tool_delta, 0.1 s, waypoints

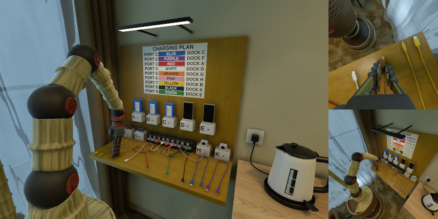R -312 529 905, -13 99 -11, -66 0 75, 11. Base. Camera 552, 0 26 97, 100 0 0

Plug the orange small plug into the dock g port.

R505500470499500500489 B500499500
